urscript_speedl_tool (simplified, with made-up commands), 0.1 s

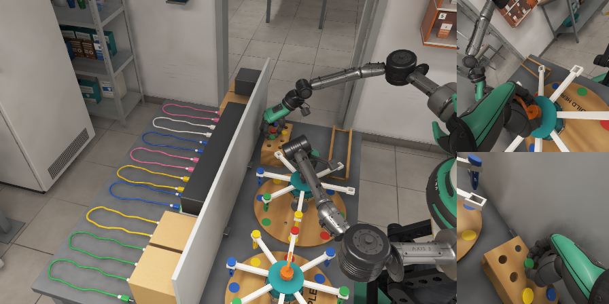R 164 937 1092, 0 100 0, -99 0 -14, 15, tips 15 30 124, 24 62 125, 6 59 125, -10 40 62, -21 39 56. L 245 866 808, -2 100 0, -54 -1 -84, 23, tips 15 -25 124, 20 -63 125, 4 -63 125, -12 -57 122, -28 -60 109. Base. Camera 1023, 0 68 73, 100 1 0

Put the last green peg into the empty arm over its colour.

right: speedl(in_tool([0.004, -0.001, -0.153, 0.00, 0.00, 0.00]), a=5)
right: rq_move(254)
right: set_thumb([-0.005, -0.036, 0.020])
right: set_index([0.001, 0.016, 0.010])
right: set_middle([0.003, 0.020, 0.010])
right: set_ring([0.001, -0.001, -0.016])
right: set_little([0.000, 0.000, 0.000])
left: speedl(in_tool([0.000, 0.000, 0.000, 0.00, 0.00, 0.00]), a=5)
left: rq_move(234)
left: set_thumb([0.000, 0.000, 0.000])
left: set_index([0.000, 0.000, 0.000])
left: set_middle([0.000, 0.000, 0.000])
left: set_ring([0.000, 0.000, 0.000])
left: set_little([0.000, 0.000, 0.000])
set_base([0.000, 0.000, 0.00])
